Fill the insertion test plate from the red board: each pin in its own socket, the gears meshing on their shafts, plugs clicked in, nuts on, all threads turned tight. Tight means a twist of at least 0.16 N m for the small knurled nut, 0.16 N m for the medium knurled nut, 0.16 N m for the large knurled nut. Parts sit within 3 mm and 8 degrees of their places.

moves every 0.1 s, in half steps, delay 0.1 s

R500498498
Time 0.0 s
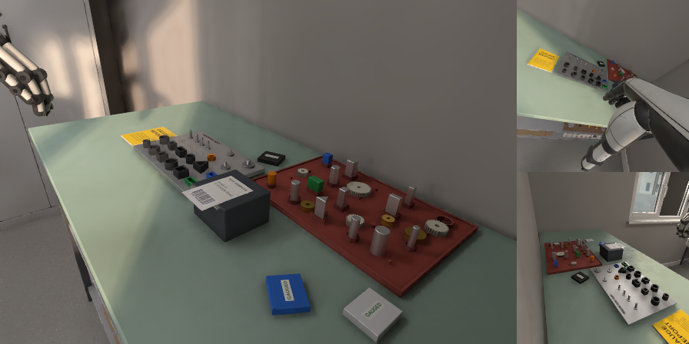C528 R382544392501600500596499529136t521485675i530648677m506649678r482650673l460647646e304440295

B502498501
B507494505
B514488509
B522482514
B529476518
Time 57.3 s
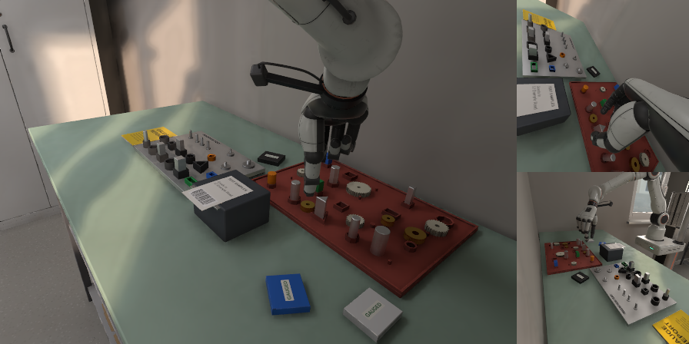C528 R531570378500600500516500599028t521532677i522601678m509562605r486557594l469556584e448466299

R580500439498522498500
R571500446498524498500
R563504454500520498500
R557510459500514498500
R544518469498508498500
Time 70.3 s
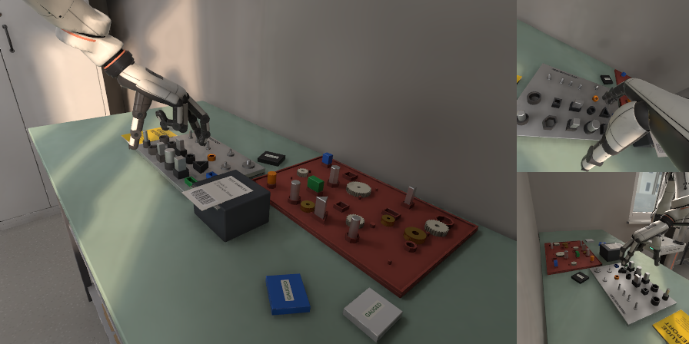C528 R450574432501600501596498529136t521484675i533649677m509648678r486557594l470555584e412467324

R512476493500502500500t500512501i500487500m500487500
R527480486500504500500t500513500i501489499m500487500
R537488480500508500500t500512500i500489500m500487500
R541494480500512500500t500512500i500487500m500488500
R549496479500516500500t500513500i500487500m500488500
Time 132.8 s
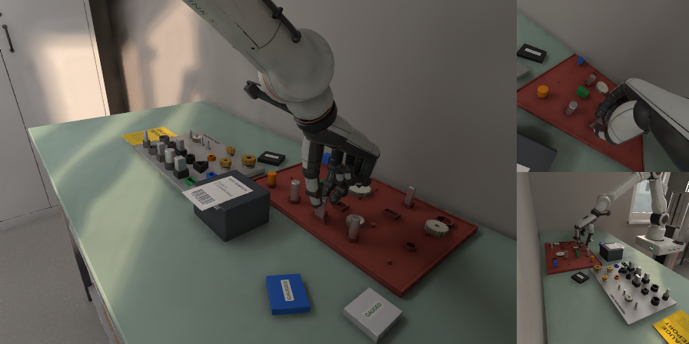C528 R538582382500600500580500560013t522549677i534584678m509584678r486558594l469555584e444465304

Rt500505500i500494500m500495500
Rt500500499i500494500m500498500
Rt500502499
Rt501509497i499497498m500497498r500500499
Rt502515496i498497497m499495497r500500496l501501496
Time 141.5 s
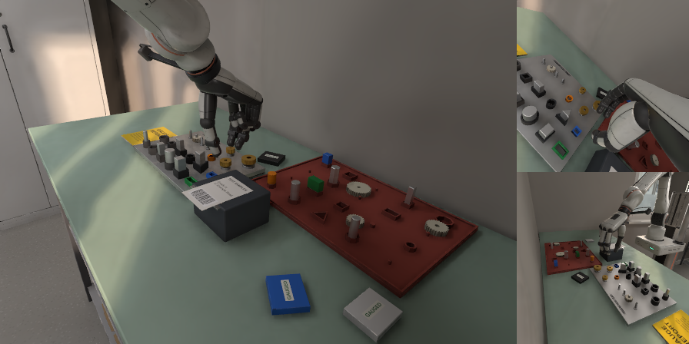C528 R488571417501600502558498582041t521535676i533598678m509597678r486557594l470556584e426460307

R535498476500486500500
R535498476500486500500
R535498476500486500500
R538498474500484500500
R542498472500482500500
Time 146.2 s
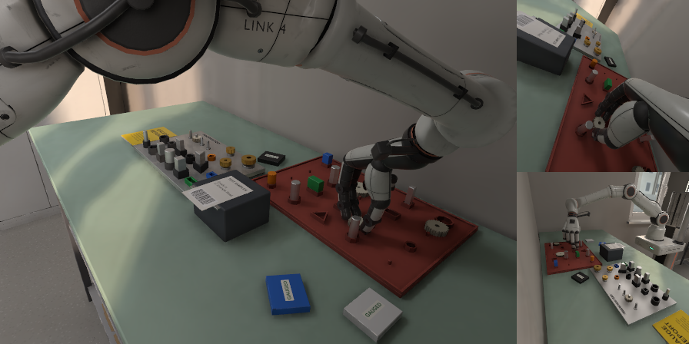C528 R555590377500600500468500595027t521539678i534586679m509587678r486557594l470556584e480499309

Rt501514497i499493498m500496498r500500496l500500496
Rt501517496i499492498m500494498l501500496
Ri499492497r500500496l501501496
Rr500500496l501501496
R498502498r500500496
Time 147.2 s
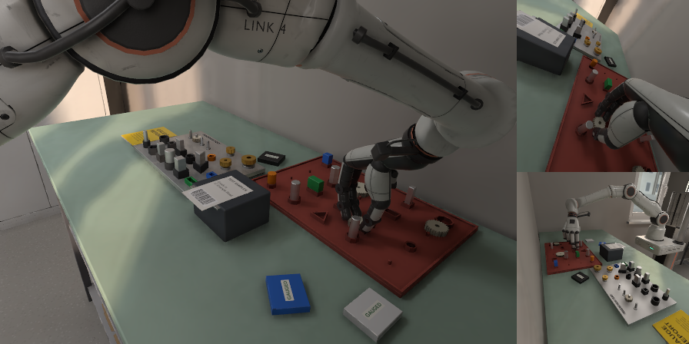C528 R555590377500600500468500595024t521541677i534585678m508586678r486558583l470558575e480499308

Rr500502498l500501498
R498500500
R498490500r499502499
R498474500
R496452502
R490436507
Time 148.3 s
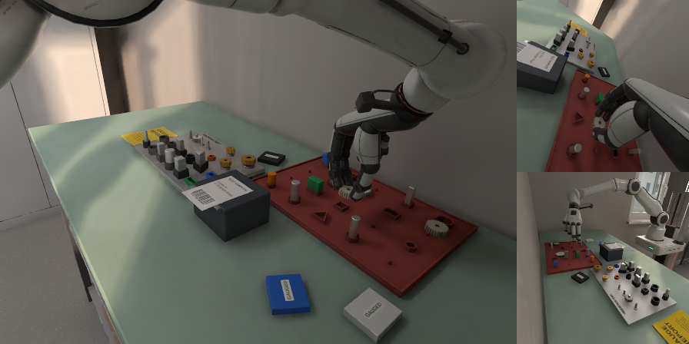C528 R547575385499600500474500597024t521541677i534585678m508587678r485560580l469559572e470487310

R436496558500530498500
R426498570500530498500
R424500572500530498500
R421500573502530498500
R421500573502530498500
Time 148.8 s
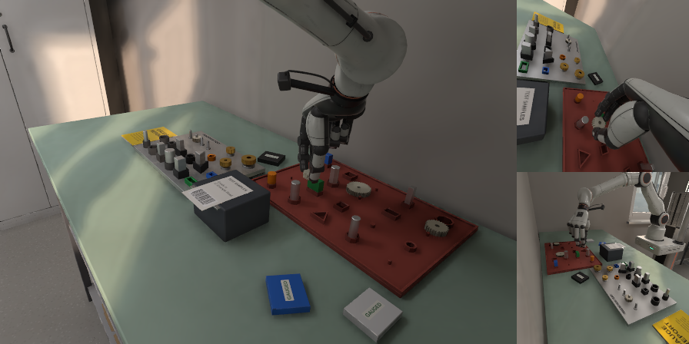C528 R530575403499600499503501600023t521541677i534585678m508587678r485560580l469559572e455475313

R426498570502530498500
R430500566500528498500
R434500560500526500500
R439500556502522498500
R445498551502520498500
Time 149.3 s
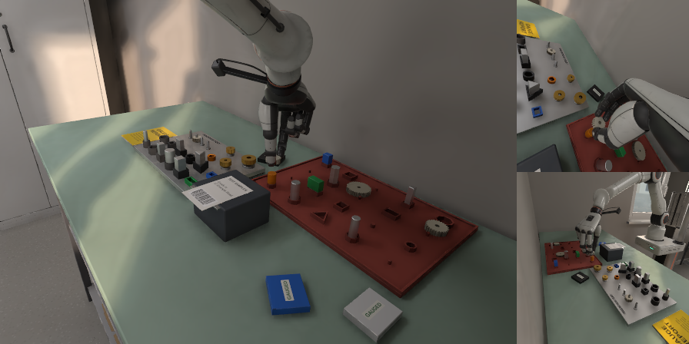C528 R513575420499600499527501596023t521541677i534585678m508587678r485560580l469559572e445472317

R451498545502518498500
R453498541502518498500
R456500539500518500500
R458498540500516500500
R458500540500516500500
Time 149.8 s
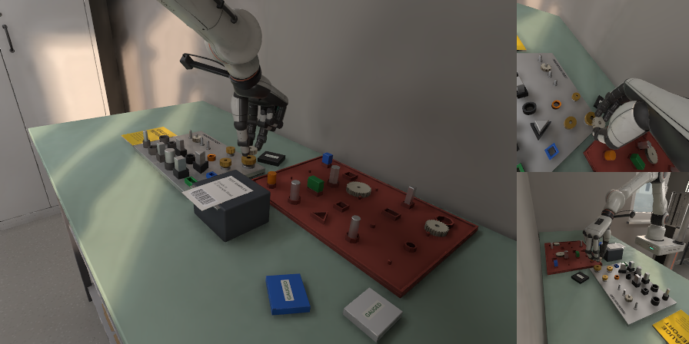C528 R499576433499600500544500590023t521541677i534585678m508587678r485560580l469559572e438471322

R456498539500516498500i498491498m500493497r500501499
R453498541500518498500
R451500543502520500500
R447500549502522500500
R439500556500524498500
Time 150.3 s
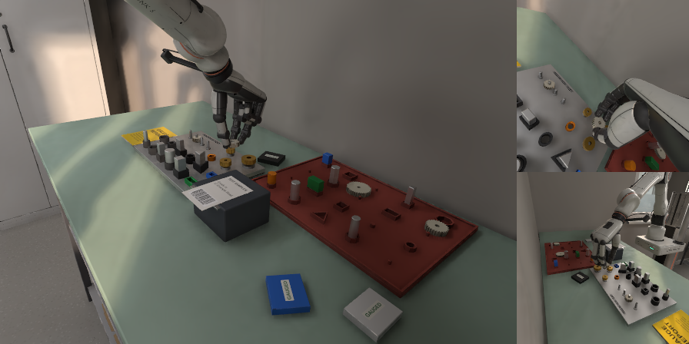C528 R488576445499600501559500581023t522541677i534585679m508586678r486561580l469559572e432473328

R432500564500526498500
R430500566500526498500
R434500560500526498500
R441502551500524500500
R456502539500522500500
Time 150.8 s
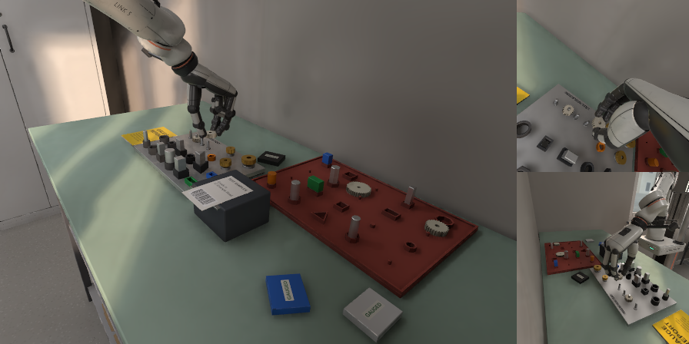C528 R470577462500600501576500564023t522541677i534585679m508586678r486561580l469559572e424482341

R468506528500516500500
R477512521
R483514513
hold
hold
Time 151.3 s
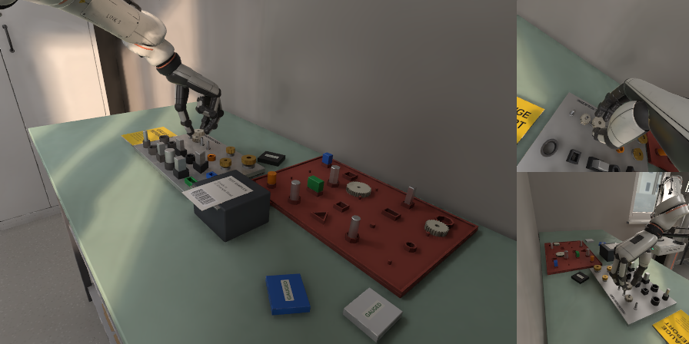C528 R462579470500600500584500555023t522541677i534585679m508586678r486561580l469559572e420491349

hold
hold
hold
R502498498502502500500
R504498500502504500500
R506500502502506500500
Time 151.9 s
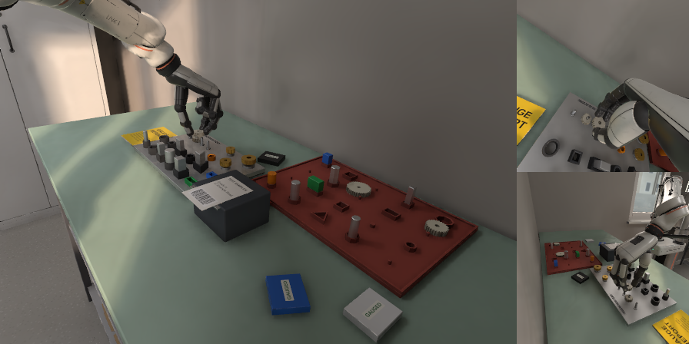C528 R462580471500600501584500554023t522541677i534585679m508586678r486561580l469559572e420491349

R506500500502506500500
R504500498
R502500498502502500500
R504502498
R504504498
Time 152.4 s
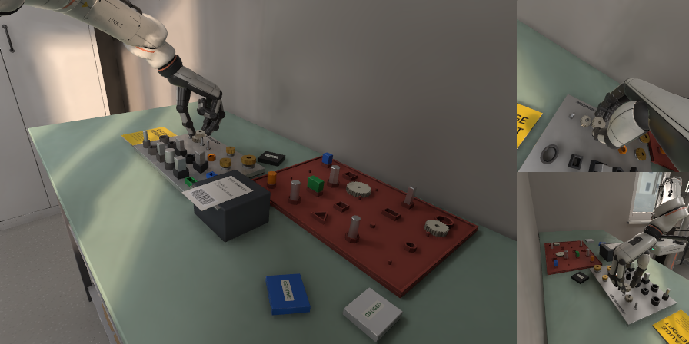C528 R463581471500600503586499551023t522541677i534585679m508586678r486561580l469559572e421492350

R504506498
R504508496
R502512496
R498518498
R498518498
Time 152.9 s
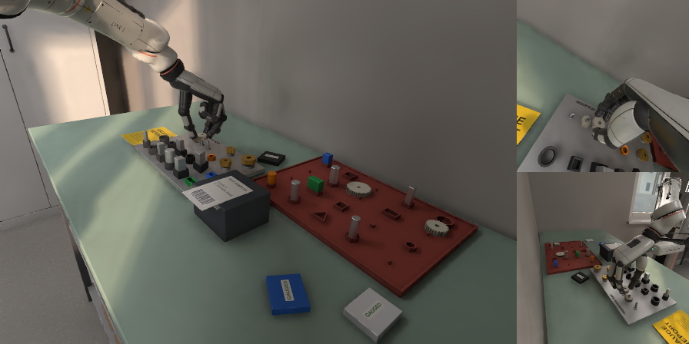C528 R464583471499600502586499551023t522541677i534585679m508586678r486561580l469559572e421493350

R498514498
R500508496
R500506496
hold
Rt501515497i498490497m500494498
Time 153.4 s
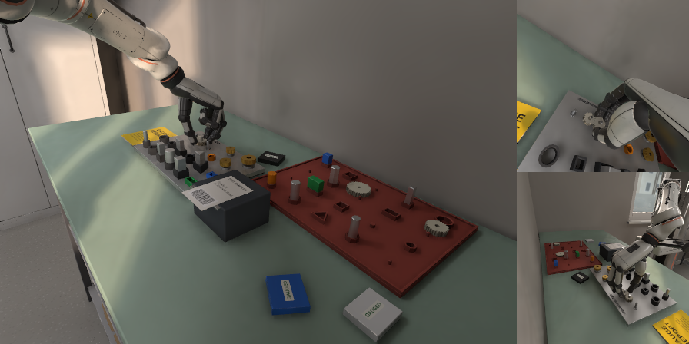C528 R464587471500600503586499551023t522541677i534585679m508586678r486561580l469559572e421494351

hold
hold
Rt501512497i498493497m500496498
Rt500504499i499498499m500499499
Rt500499500i500501500m500501500
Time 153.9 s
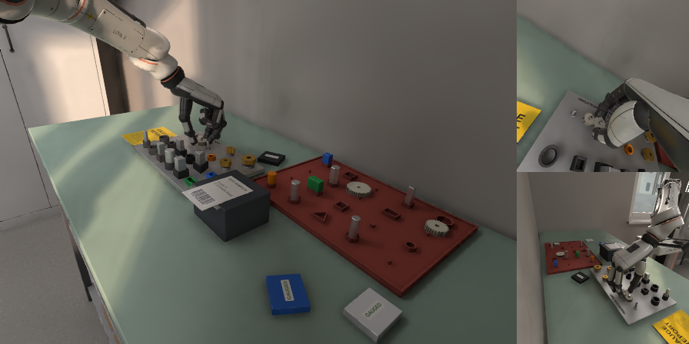C528 R464587471500600503586499551024t522540677i534585679m509586678r486561580l469559572e421494351

Rt500499500i500501500m500501500
Rt500498500i500502500m500502500
Rt500498500i500502500m500503500
Rt500495500i500507500m500506500r500499502l500499502
Rt500494499i500511499m500509500r500500505
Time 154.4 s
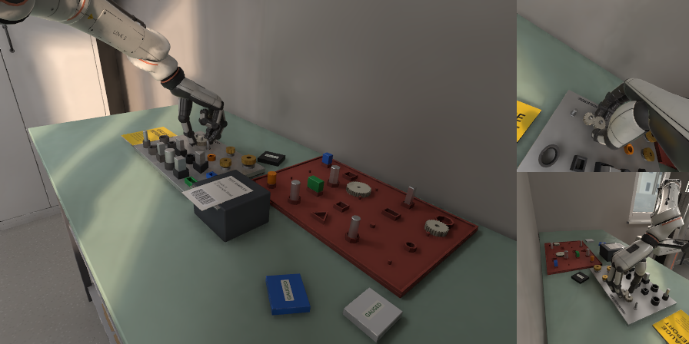C528 R464587471500600502586499551031t521537677i534588679m509590678r486561580l469559572e421494351

Rt500498499r500498505l501497507
Rt500501500i500504500r500497509l501499504
Rt500502500l501498507
Rr500499507l501499506
Rr500500503l501499505
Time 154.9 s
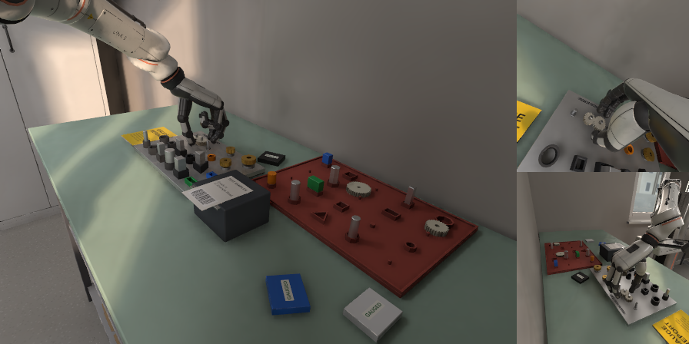C528 R464587471500600502586499551042t521534677i534598678m509598678r486557590l469556579e421494351

Rr500500502
R498496498
R498484498
R500470498
R500462496
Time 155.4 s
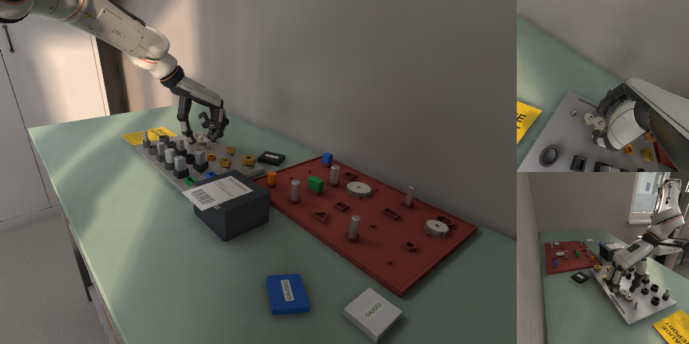C528 R464586471500600503586499551042t521535677i534598678m509598678r486557594l470555584e421494351

R500466496
R500480498
hold
hold
hold
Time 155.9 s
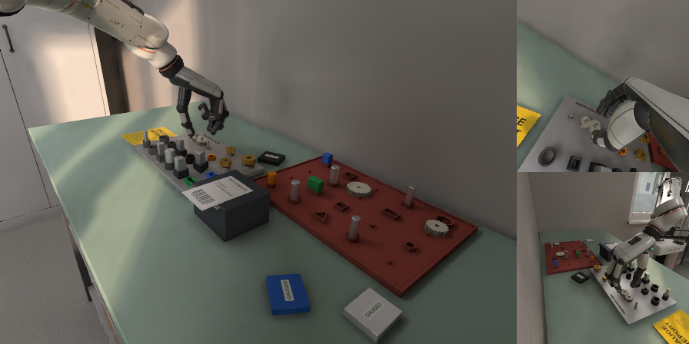C528 R464580471500600502586499551042t521535677i534598678m509598678r486557594l470555584e421492350

hold
hold
hold
R500496496
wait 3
Rt506503500i500506500m500501500
Rt539519497i502532500m501519505r500499507l500500502
Rt566548480i504565490m500559503r498513549l500499519
Rt563572456i504587465m498596481r491573576l489530557
Rt525581441i501564464m497587466r490634540l475592551
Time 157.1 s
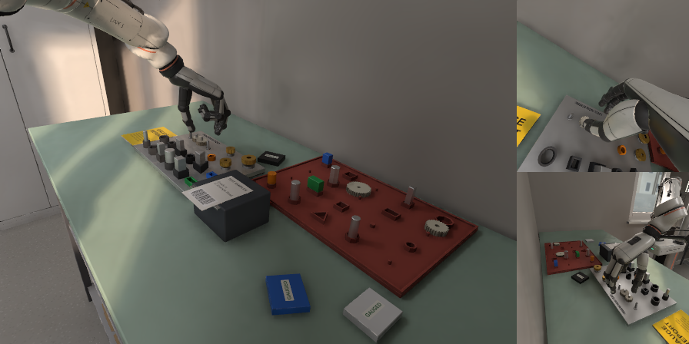C528 R464580471500600503586499551054t566556672i536636678m509626684r485555613l470554591e421492349

Rt487565450i499529478m498551468r493620495l473608514
Rt486532473i500510489m499519483r498561474l482576479
R498498496t493507495i499499501m499504496l494527482
Rt501487510i491470525m498470522r500490507l498504496
Rt491469519i486421541m499402529r503438524l503476514
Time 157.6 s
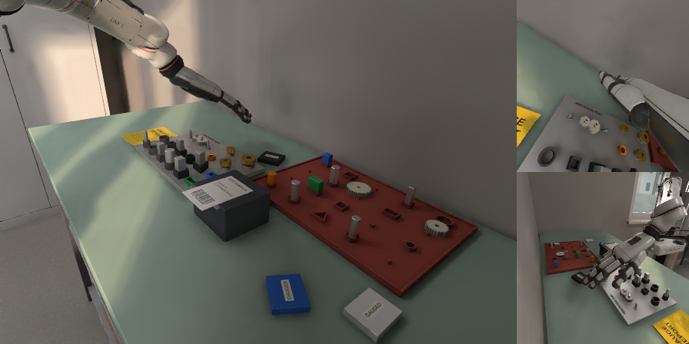C528 R464580471500600503586499551042t586642609i537698644m506714649r476696648l440669627e421492349

Rt474452515i490388529m502361481r508379496l517417515
Rt456442499i497413508m504393438r509385442l526394470
Rt461455489i500454496m504456441r506437431l520425442
Ri500486497m501492474l513477454
Rt489488496i500495499m500498491
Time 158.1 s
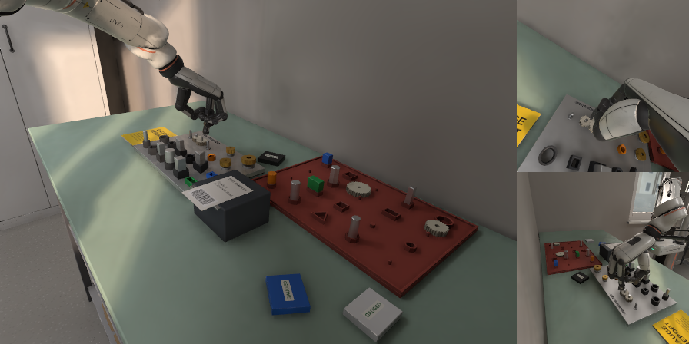C528 R464580471500600502586499551000t538571618i523578680m509562614r486557604l467554595e421492349

Rt495496497i501495499m500499497r500500492l501501494
R504490496t498497498i501495499m500499497l500501495
R512478493t498498499i501495499m500501497
R519474491500494500500m500501497
R521482489500480500500
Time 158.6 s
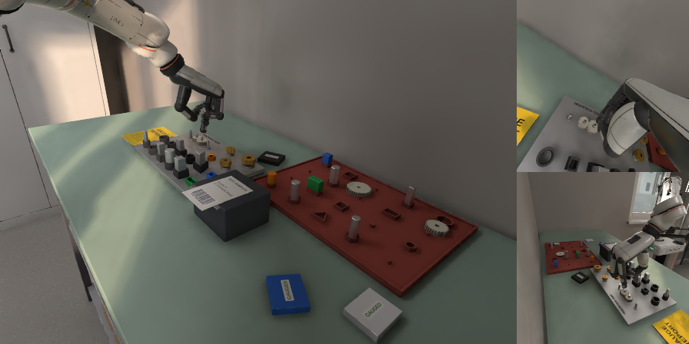C528 R465579471500600502586499551000t531563614i524569677m509561607r486557594l469555585e421491349

R523494489500470500500
R529500488500466500500
R531502488500466502500
R535504484500464502500
R537502484502464500500
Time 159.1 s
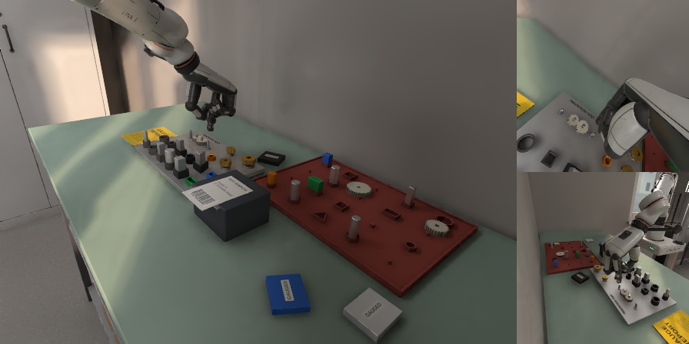C528 R472577468500600501570500571000t530562614i525567677m509562606r486557594l469555585e427487344

R537500484502468500500
R535502486502470500500
R533504486502470502500
R531504486500470502500
R531504488500472500500
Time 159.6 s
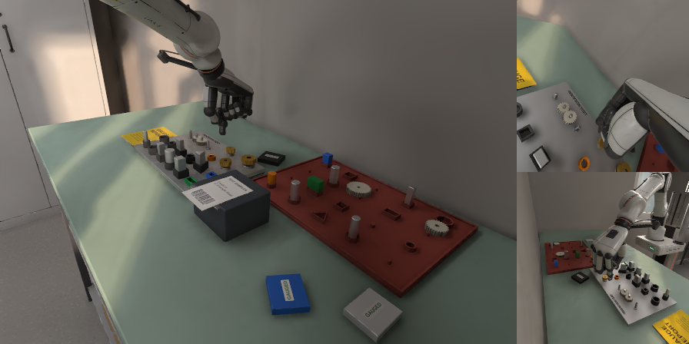C528 R482579465500600500542500591000t530562614i525567677m509562606r486557594l469555585e436486341

R531504488502472500500
R531502486502472502500
R529502488502470502500
R523502489500466502500
R519506491500472500500
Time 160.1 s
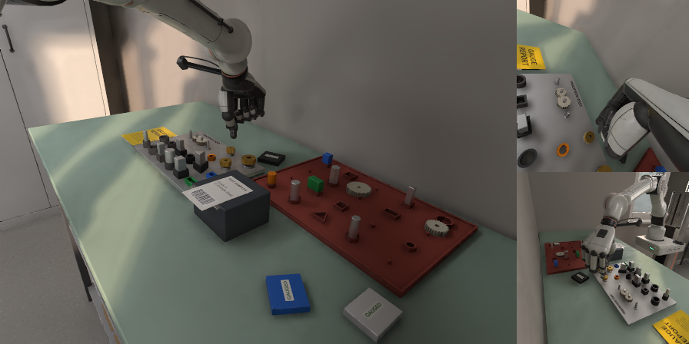C528 R490580462500600500518500598000t530562614i525567677m509562606r486557594l469555585e442489341

R521510489502486500500
R519510491502496502500
hold
hold
hold
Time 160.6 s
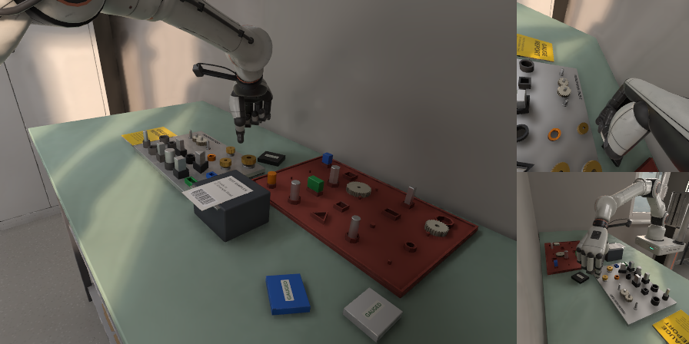C528 R494583461500600500505500600000t530562614i525567677m509562606r486557594l469555585e446493341

hold
R500508496
R500518496
R500524496
R494518498
R456510499
